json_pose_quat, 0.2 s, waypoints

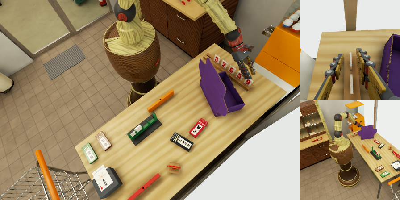R 804 109 940, 67 -30 -68, -41 -91 0, 34. Base. Camera 669 -669 1870, -33 34 -88, 87 48 -14
{"arm": {"position": [0.804, 0.109, 0.940], "rotation": [0.085, 0.897, -0.190, 0.390], "gripper": 0.034}, "base": [0.000, 0.000, 0.000]}

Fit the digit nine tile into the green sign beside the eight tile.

{"arm": {"position": [0.806, 0.108, 0.929], "rotation": [0.084, 0.896, -0.190, 0.392]}}
